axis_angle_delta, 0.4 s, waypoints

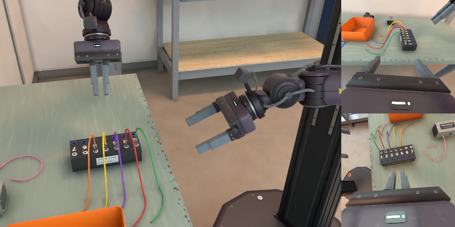R 542 -261 126, 26 52 -81, 90 -43 1, 13. L 420 -31 82, 81 -38 -45, -43 -90 -2, 100. Base. Camera 847 471 550, -49 -69 -53, -82 57 1

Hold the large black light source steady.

right position: 5.3 4.1 -3.7; rotation: -0.73 0.37 0.57 8.5
left position: 4.1 -8.8 -3.7; rotation: -0.45 -0.69 0.57 8.5
base: 0.0 0.0 0.0
